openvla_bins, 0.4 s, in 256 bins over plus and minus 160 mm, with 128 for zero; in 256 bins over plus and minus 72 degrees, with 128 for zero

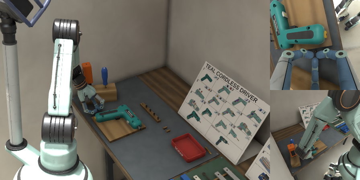R -185 102 1942, 47 78 40, -83 24 50, 9, tips 0 -13 133, 11 6 132, -11 6 132. Base. Camera 1263, 0 -80 -59

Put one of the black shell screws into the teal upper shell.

128 130 130 128 127 127 16 128 128 128 128 128 128 128 128 128 128 128 128
